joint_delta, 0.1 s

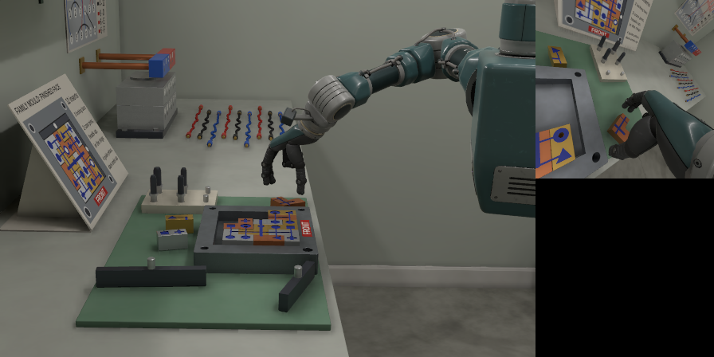R joints 105 75 -118 127 46 -75 92, 471 -304 943, 0 0 -100, 85 -52 0, 76, tips 15 1 125, 24 92 126, 6 92 125, -10 40 66, -21 39 60. Torso joints 695. Base. Camera 162 1100 1382, 23 -93 -29, -97 -25 2

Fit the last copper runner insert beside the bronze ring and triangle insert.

R476483505465501455588501t500500500i500500500m500500500r500500500l500500500 B500500500
